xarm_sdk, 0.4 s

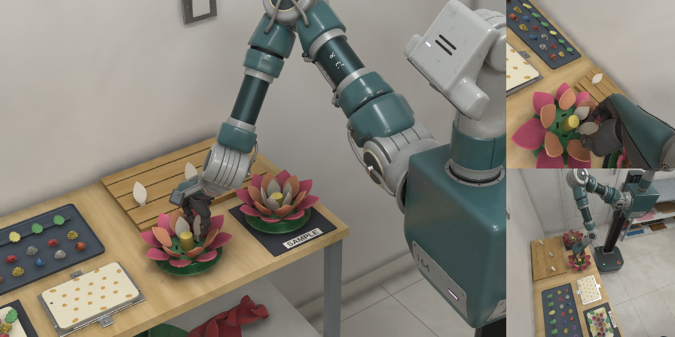R 322 -489 69, -4 -4 -100, 28 -96 3, 14, tips 15 27 124, 15 67 125, 7 44 64, -10 41 58, -22 41 52. Base. Camera 659 681 1035, -30 -76 -57, -91 40 -5
arm.set_servo_cartesian([322.0, -489.3, 68.7, 178.5, 2.9, 15.9])
arm.set_gripper_position(124)
arm.move_thumb(15.2, 26.6, 124.3)
arm.move_index(15.3, 67.0, 124.9)
arm.move_middle(6.7, 44.4, 64.4)
arm.move_ring(-10.3, 41.4, 57.9)
arm.move_little(-21.7, 41.3, 52.5)
base.move(0.0, 0.0, 0.0)

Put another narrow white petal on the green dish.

arm.set_servo_cartesian([323.1, -489.4, 63.9, 178.6, 3.0, 16.4])
arm.set_gripper_position(1)
arm.move_thumb(15.3, 34.0, 122.5)
arm.move_index(16.1, 59.9, 123.4)
arm.move_middle(6.8, 44.5, 64.5)
arm.move_ring(-10.5, 41.6, 57.8)
arm.move_little(-21.0, 40.9, 52.7)
